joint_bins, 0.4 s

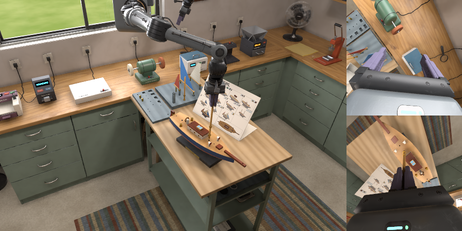R joints 106 63 -128 73 -70 14 -3, 487 -562 383, 0 0 -100, -97 -22 0, 9. L joints -23 130 0 128 -62 26 124, 266 428 459, -34 5 -94, 21 98 -3, 94. Torso joints 773. Base. Camera 363 -1795 1237, -5 79 -61, 100 7 0

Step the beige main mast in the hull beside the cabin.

121 126 129 126 134 128 129 0 128 128 128 128 128 128 128 255 128 128 128 128
